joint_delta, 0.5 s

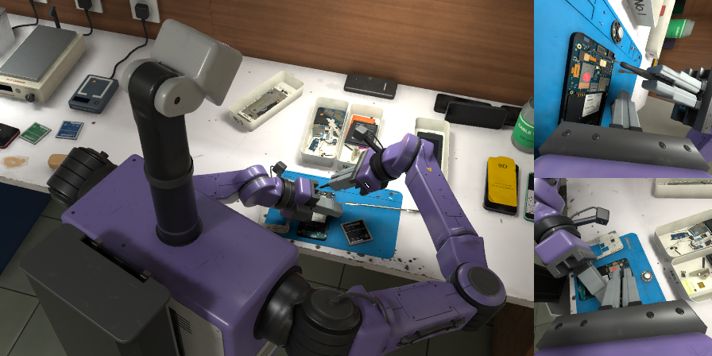R joints 68 36 104 86 90 77 -85, 520 -19 74, -15 69 -71, 98 21 0, 7. L joints 21 31 127 117 10 49 87, 481 -43 33, 57 -67 -47, 24 -41 88, 0. Torso joints 613. Base. Camera -346 -445 1165, 54 39 -75, 58 -81 0

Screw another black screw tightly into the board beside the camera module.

R496498498498499496499493 L500500500500500500500501 B500500500
